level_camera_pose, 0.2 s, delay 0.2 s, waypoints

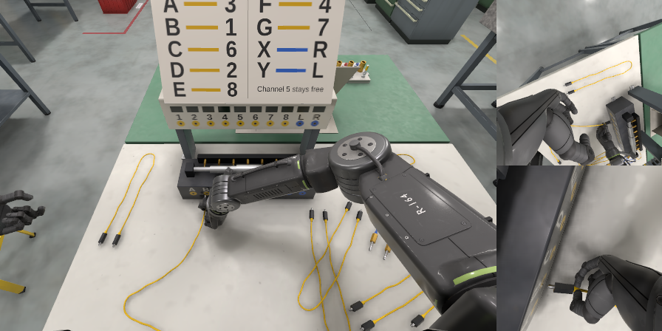R -135 647 318, -78 54 31, 48 84 -25, 0, tips 13 30 90, 19 42 92, 6 38 52, -8 36 47, -18 35 43. L -440 440 235, 92 16 36, 17 -98 -1, 23, tips 13 -15 90, 14 -64 91, 5 -36 63, -8 -34 56, -18 -33 50. Base. Head 0 53. Camera 676, 0 80 61, 100 0 0
R466662330422554531548584475000t500500500i500500500m500500500r500500500l500500500 L390610309592516536517402499023t500500500i500500500m500500500r500500500l500500500 B500500500 E500500

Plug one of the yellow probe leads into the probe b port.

R467663330432565533560576474000t502508496i499493495m500500501 L390610309592516536518402499023i499499500r500501500l501501500 B501500500
